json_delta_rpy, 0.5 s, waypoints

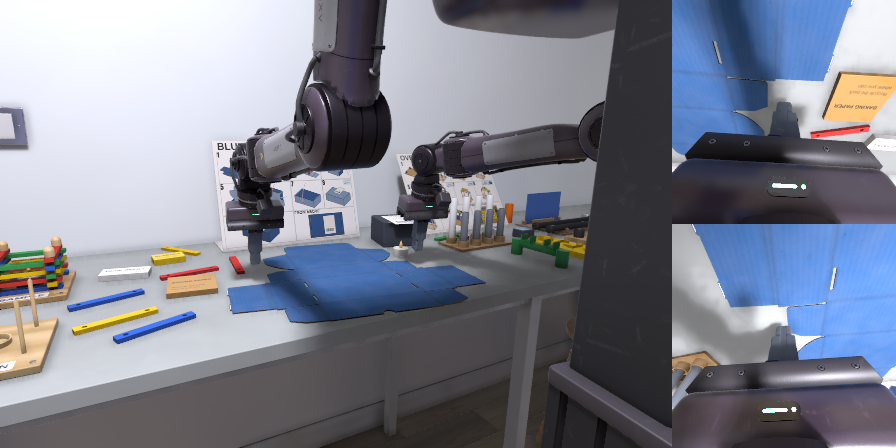R 519 -112 55, 19 0 -98, 1 100 0, 0. L 522 273 55, 19 0 -98, 0 100 0, 0. Base. Camera -315 375 302, 93 -31 -21, -32 -95 1

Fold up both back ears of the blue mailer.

{"right": {"position": {"x": 8.2, "y": -7.0, "z": -20.0}, "rotation": {"roll": -0.1, "pitch": -0.4, "yaw": 0.0}}, "left": {"position": {"x": 6.3, "y": -12.7, "z": -22.0}, "rotation": {"roll": -0.2, "pitch": -0.5, "yaw": -0.1}}, "base": {"forward": -0.1, "left": 0.1, "turn_left": 0.0}}
